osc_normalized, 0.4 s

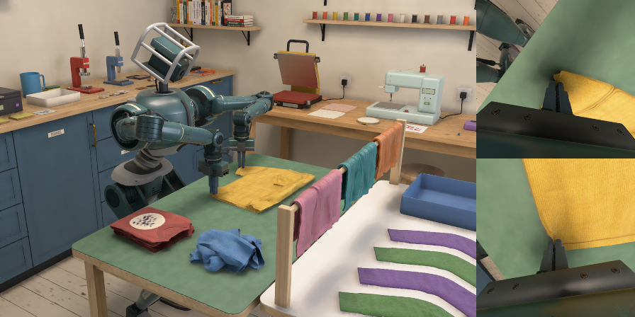R 351 -104 802, 0 0 -100, 100 -1 0, 2. L 284 194 800, 1 -1 -100, 86 51 0, 4. Base. Camera 1361 -1491 1534, -51 79 -33, 84 55 0

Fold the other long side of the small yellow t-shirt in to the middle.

[-0.009, -0.007, -0.002, 0.002, -0.003, 0.028, 0.99, -0.040, -0.023, 0.002, 0.002, 0.011, 0.025, 1.00, 0.000, 0.000, 0.000]
